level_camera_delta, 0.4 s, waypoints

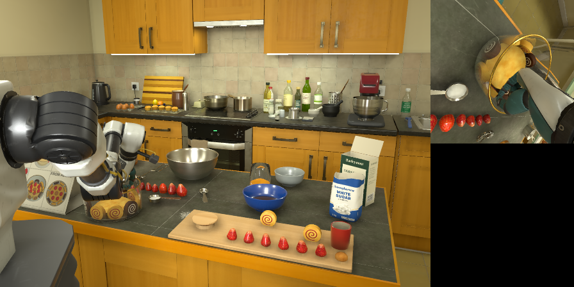R -314 482 1264, 4 68 73, -61 59 -53, 0, tips 16 41 122, 17 54 123, 6 44 70, -10 40 62, -21 39 57. Base. Camera 557, 0 25 97, 100 1 0

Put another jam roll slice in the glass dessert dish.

R545443481498537507500t499495502i499506502m500500504r500500504l500500503 B500500500
